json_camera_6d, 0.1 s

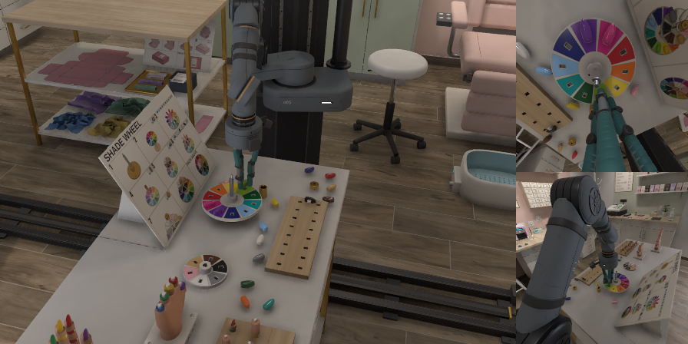R -41 28 1569, -1 82 57, -100 -4 4, 18. Base. Camera 985, 1 -82 -57
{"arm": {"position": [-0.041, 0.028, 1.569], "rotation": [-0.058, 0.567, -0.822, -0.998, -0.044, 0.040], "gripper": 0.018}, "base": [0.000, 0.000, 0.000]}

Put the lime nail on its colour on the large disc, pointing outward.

{"arm": {"position": [-0.041, 0.029, 1.569], "rotation": [-0.062, 0.567, -0.822, -0.998, -0.046, 0.043], "gripper": 0.000}, "base": [0.000, 0.000, 0.000]}
